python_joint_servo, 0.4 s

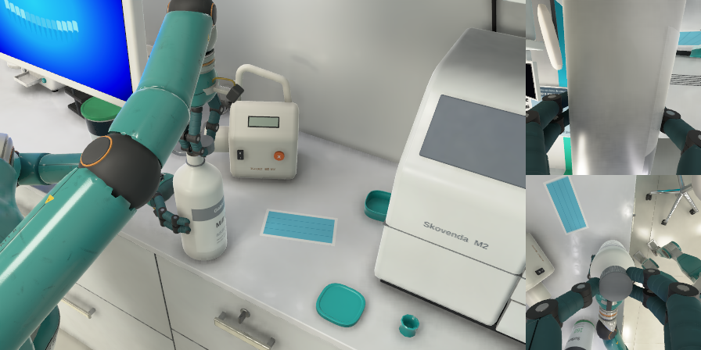R joints 145 8 -75 42 113 -105 -162, 449 177 291, 0 -2 -100, -63 -77 2, 27, tips 0 -21 144, 12 23 146, -12 23 146. L joints 1 49 8 134 -79 25 40, 428 195 107, 67 -74 -5, 74 67 -1, 86, tips 0 53 146, 12 -49 147, -12 -50 147. Torso joints 407. Camera 381 -546 801, 18 75 -63, 97 -24 0
right.servo_j([2.535, 0.131, -1.314, 0.729, 1.978, -1.835, -2.819])
right.gripper.move(0.027)
right.move_thumb(0.000, -0.021, 0.144)
right.move_index(0.012, 0.023, 0.146)
right.move_middle(-0.012, 0.023, 0.146)
left.servo_j([0.022, 0.855, 0.138, 2.342, -1.370, 0.429, 0.703])
left.gripper.move(0.086)
left.move_thumb(0.000, 0.053, 0.146)
left.move_index(0.012, -0.049, 0.147)
left.move_middle(-0.012, -0.050, 0.147)
torso.move(0.407)

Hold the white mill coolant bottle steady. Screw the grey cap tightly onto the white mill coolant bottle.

right.servo_j([2.591, 0.031, -1.325, 0.653, 2.022, -1.817, -2.811])
right.gripper.move(0.012)
right.move_thumb(0.000, 0.005, 0.131)
right.move_index(0.012, -0.001, 0.136)
right.move_middle(-0.012, -0.001, 0.137)
left.servo_j([0.023, 0.858, 0.139, 2.344, -1.373, 0.428, 0.708])
left.gripper.move(0.071)
left.move_thumb(0.000, 0.020, 0.142)
left.move_index(0.012, -0.020, 0.143)
left.move_middle(-0.012, -0.019, 0.143)
torso.move(0.406)
